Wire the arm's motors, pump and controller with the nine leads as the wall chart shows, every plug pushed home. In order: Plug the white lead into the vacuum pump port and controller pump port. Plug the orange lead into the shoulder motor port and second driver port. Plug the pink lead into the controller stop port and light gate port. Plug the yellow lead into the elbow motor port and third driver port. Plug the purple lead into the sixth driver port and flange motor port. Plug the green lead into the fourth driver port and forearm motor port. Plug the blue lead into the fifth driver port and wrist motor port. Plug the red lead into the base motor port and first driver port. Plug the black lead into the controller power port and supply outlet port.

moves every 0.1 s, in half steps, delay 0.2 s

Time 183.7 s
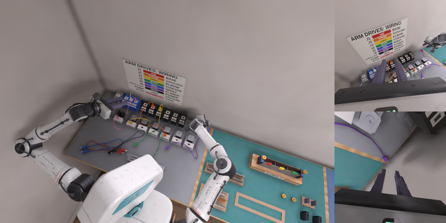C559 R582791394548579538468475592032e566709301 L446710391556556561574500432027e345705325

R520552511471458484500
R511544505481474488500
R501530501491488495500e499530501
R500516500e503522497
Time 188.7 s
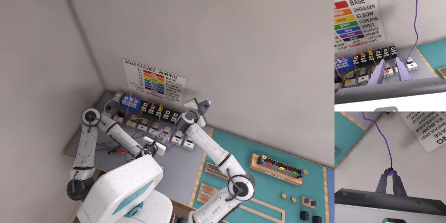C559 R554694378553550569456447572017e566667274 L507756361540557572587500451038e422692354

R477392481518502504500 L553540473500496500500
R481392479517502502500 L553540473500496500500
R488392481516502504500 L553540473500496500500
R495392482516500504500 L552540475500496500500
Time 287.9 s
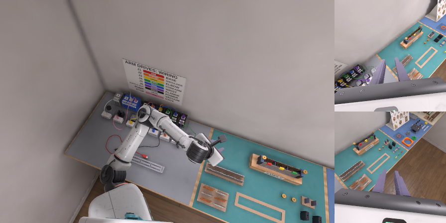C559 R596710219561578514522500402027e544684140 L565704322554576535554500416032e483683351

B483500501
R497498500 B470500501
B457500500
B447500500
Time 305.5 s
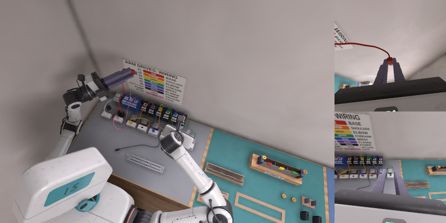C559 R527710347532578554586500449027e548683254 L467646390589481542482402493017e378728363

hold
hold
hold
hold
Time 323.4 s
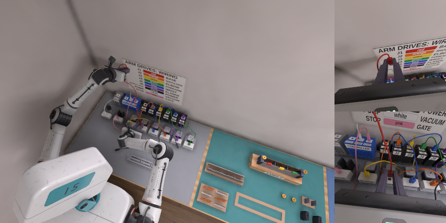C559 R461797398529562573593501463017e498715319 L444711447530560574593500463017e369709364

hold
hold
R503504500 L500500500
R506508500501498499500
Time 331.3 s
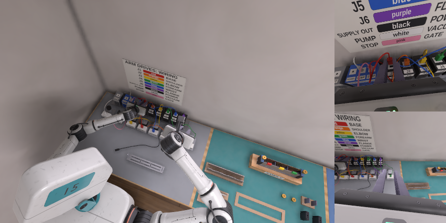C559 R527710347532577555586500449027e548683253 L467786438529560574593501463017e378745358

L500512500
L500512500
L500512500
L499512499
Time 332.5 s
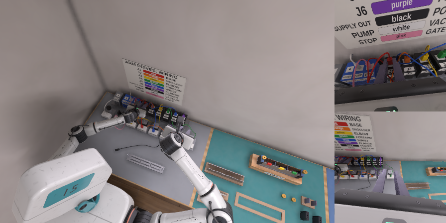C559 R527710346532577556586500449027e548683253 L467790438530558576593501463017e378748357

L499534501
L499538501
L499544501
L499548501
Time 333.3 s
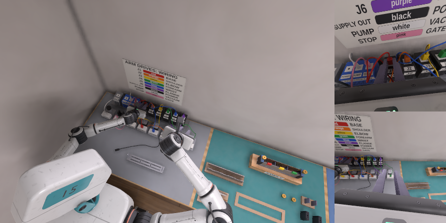C559 R527710346532577556586500449027e548683253 L467791438530556577593500464017e378749357

hold
hold
hold
L501502501
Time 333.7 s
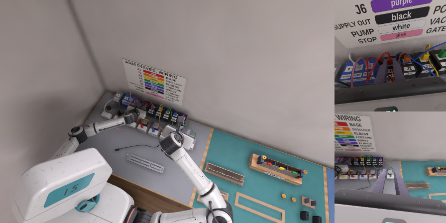C559 R527710347532577556586500449027e548683253 L467791438530557577593500464017e378748357

hold
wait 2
L500500500
hold
hold
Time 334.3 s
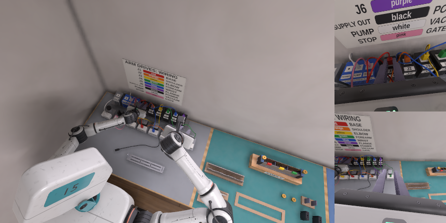C559 R527710347532577555586500449027e548683253 L467791438530557577593500464017e378748357

hold
L500500500500500500510
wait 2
L500502500
L500502500
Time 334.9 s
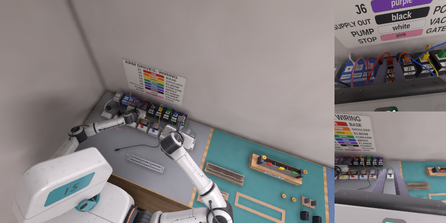C559 R527710347532577555586500449027e548683253 L467791438530557577593500463027e378748357

L497492494
L491478486
L488450472
L488426458
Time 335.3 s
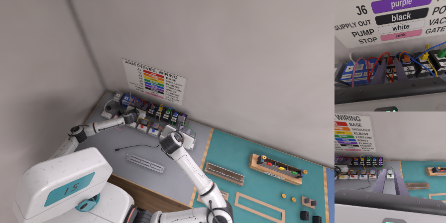C559 R527710347532577555586500449027e548683253 L466789436530557577593500463027e376748357

L499412452
L514410456500500500505
L534414455
L552424451
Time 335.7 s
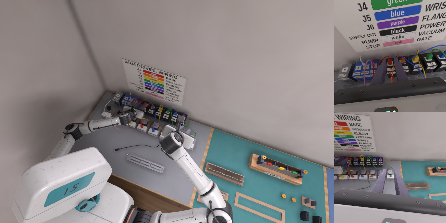C559 R527710347532577555586500449027e548683253 L466771427530556577593500463027e372742360

L562434446
L565440443
L562446446
L555450450
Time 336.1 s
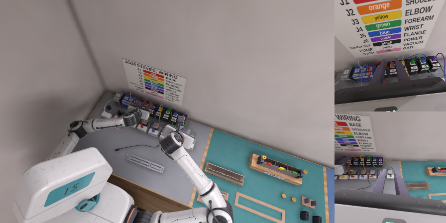C559 R527710347532577555586500449027e548683253 L478756415530557577593500463032e385735360

L541464462
L528478477
L512490490
L504498496
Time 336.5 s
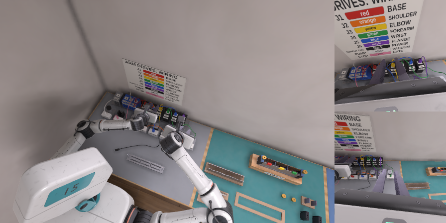C559 R527710347532577555586500449027e548683253 L488748406530557577593500464032e395730358

hold
hold
hold
B507500500
B521500500
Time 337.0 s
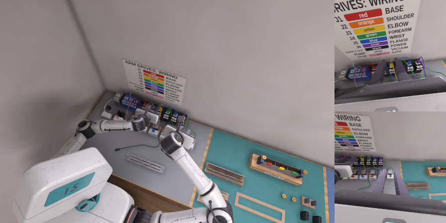C559 R527710347532577555586500449027e548683253 L488747406530557577593500463032e396730357

B532500500
B533500500
L500502503 B522500499
B508500503
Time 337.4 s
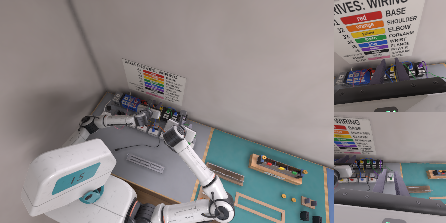C559 R532711360532577555586500449027e552683264 L493748419530557577593500463032e400730368

B499500517
B498500535
R497502506 L496502504 B499500550
B500500557
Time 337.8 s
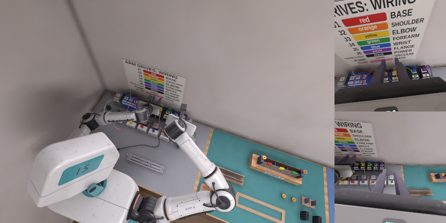C559 R527710364529577557589500454027e553683272 L485747421526556578595500468032e395730369

B500500556
B500500547
B500500532
R501500499 B500500514
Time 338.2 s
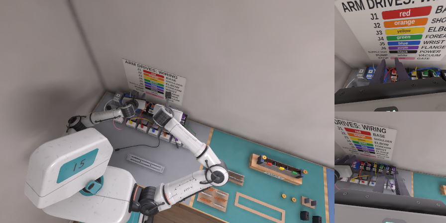C559 R507710382519577561595500470027e550683293 L456747430512557582599500485032e378730363

R503500497 L504500498
hold
hold
hold
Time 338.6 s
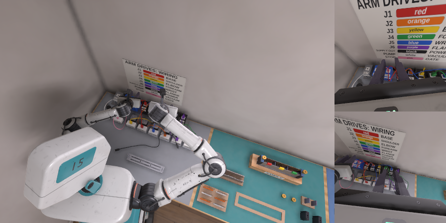C559 R506710382518577562596500471027e549683296 L455747430511557582599500486032e376730361

hold
hold
hold
R484516496499502504500 L480496495
R464536491496506510500 L454490487497500500500
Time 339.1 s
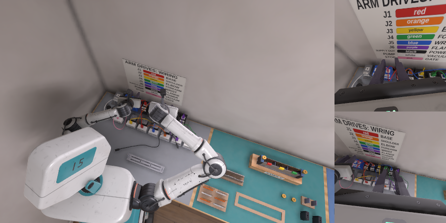C559 R506710382518577562596500471027e549683296 L455747430511557582599500487032e376730361

R440560485492510520500 L426488479486500500500
R420578479489516529500 L407488470472500504500
R412586477487520531500 L409492466455498507500
R410586476484522534500e480500539 L417496465444498507500
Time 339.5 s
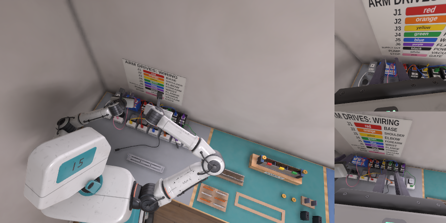C559 R494722379512582556592512464027e548684301 L440745426510565575599500486032e364729362

R412588474481524537500e480504539 L421494464444500507500
R410588473478526537500e479510543 L426492465453500505500e469454501
R407586473476526537500 L441490475473500505500e459458497
R407584473474528539500 L461492485e465472497
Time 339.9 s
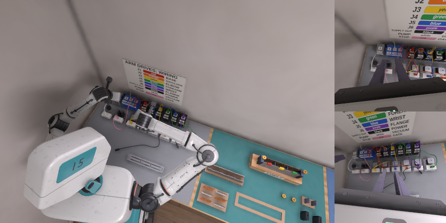C559 R474742374498590544578529445027e543685311 L423744418506589545599500487032e358721363

R410584473471530536500 L483496495e480488498
R410586473470532535500 Le493494499
R409584474470532532500 L500500500
R409584474467530529500
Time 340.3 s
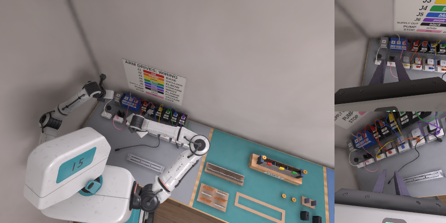C559 R451763367479595524551532420027e536690322 L417743416505591542599500486032e353717362

R410582473467528526500 L500500500
R412584474468528525500
R415586477469526521500
R422588478471524516500
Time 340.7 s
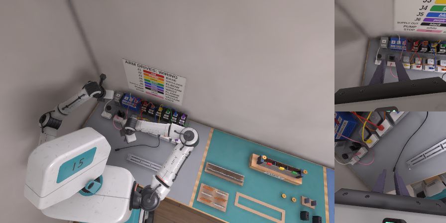C559 R434779362466594509529519406027e527702334 L417742416505591542599501487032e353717362

R437588482475520515500e461562529
R456584488481516512500
R479564496489510506500
R494540500496504504500
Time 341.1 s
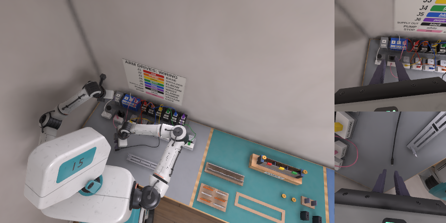C559 R419800357456590495512501401027e518715341 L417743416505591542599501487032e353717362

R500520500
hold
hold
hold
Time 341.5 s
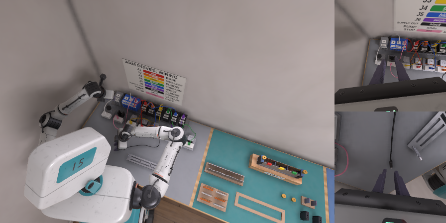C559 R419804357455589495511500401027e518719341 L417743416505591542599500487032e353717362

R501510501500490500500
R501522501500480500500
R500530500500476500500
R500532500500478500500
R501532501500488500500
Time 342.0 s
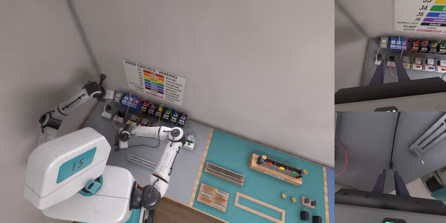C559 R419808358456589490523500403027e516723342 L417743416505591542599501487032e353717362

R501528501500496500500
R500522500
R500514500
hold
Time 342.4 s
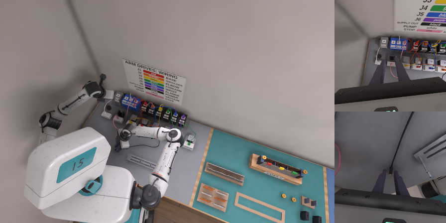C559 R419814358457589487529500404027e514728342 L417743416505591542599501487032e353717362

hold
R500500500500500500473
hold
hold
hold
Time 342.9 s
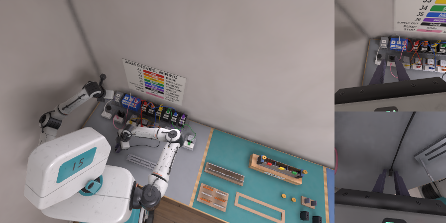C559 R419815358457589487529500404019e514728342 L417743416505591542599500487032e353717362

hold
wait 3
R500478500
R503450500501502501500
R506416500503504503500
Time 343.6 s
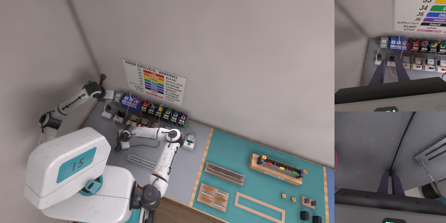C559 R419815358457589487529500404011e515727342 L417743416505591542599500487032e353717362

R510392501503506506500
R514378502505510510500
R516376504506514514500
R517378505506518517500e558446459
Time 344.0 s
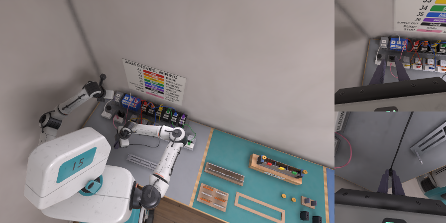C559 R421794358453588491525504403011e523716339 L417743416505591542599500487032e353717362

R520378505508518518500
R520376505509518520500
R520376505509520522500
R520376508511522524500
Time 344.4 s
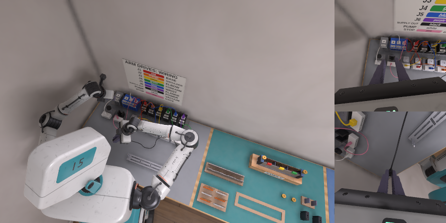C559 R425767359442581504510512401011e536705328 L417743416505591542599500487032e353717362

R521376507509522525500
R521376507508522527500
R521374507509522528500
R520372508511522529500
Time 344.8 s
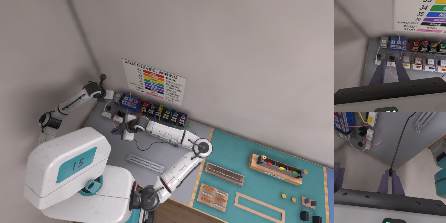C559 R430739360430569521490520403011e546700315 L417743416505591542599500487032e353717362

R521374507511520529500e527486446
R521384507509518528500
R521394507508516527500e517488456
R523392508508516527500e514470444 L508504494501502499500
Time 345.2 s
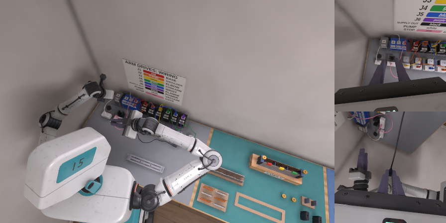C559 R435712362422550538470523408011e553697303 L417743416505591542599500487032e353717362

R530382509508518529500e512458429 L519512483503504497500e491496497
R541378512509518531500e511468428 L537522466504510496500e490500499
R553380514509518531500e511486439 L559530449507516493500e496518499
R564386517509516531500e513504452 L575538439511522491500
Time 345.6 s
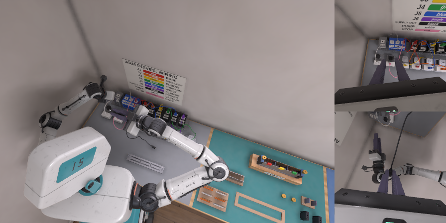C559 R442683364420528552451520415011e555690289 L422745413509590544598499483032e352717362

R574394521509514531500 L578540436512526490500
R583402523509514531500 L578542436515526490500
R591412526508514529500 L578540436517528488500
R598422527508512527500 L579538434519528488500
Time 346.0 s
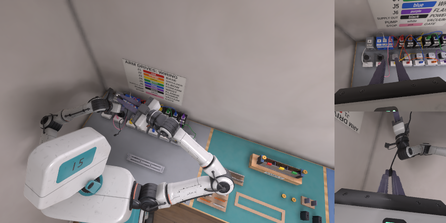C559 R456662367422508562440513421011e558694281 L436753400521585549594495467032e353725362

R604430530508510527500 L578538436519528488500
R603442531508508524500 L578538436519528488500
R597450529506508520500 L578536436521526490500
R577460523505506515500 L579536434521524490500
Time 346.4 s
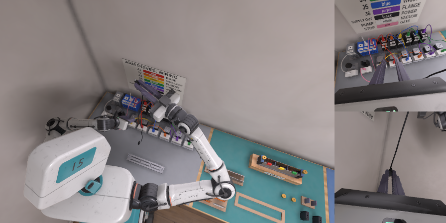C559 R478645373427489568431504427011e560700278 L453761386539574554585494448032e356734361

R550472514505504510500 L577538433520522491500
R526486508 L572536436518518492500
R510496501500502503500 L564534442514514494500
R503500500 L553528453510510495500
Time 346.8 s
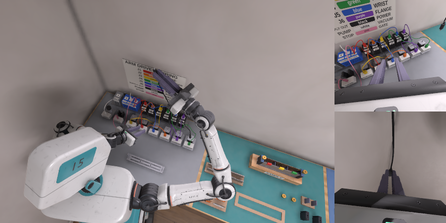C559 R492638377431479570429500430011e560702278 L470769371554562557574498433032e367741360

R500500500 L535518469
L517510483
L506504494
hold
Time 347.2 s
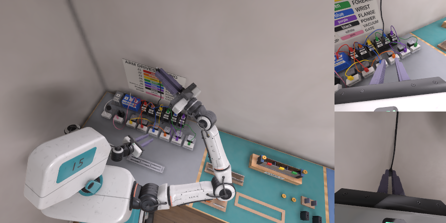C559 R493638377432479570428499430011e560702278 L480774362558557558570500429032e375745358

hold
hold
hold
hold
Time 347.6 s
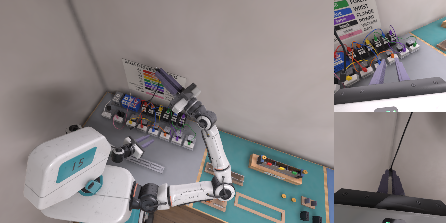C559 R493638377432479570428499430011e560702278 L480775362558557557570500429032e375745358

hold
hold
hold
hold
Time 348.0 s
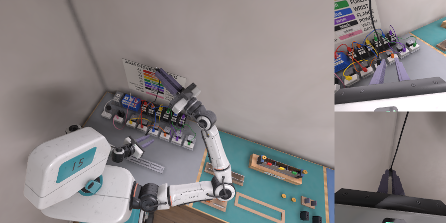C559 R493638377432479570428500430011e560702278 L480775362558557557570500429032e375745358

hold
hold
hold
hold
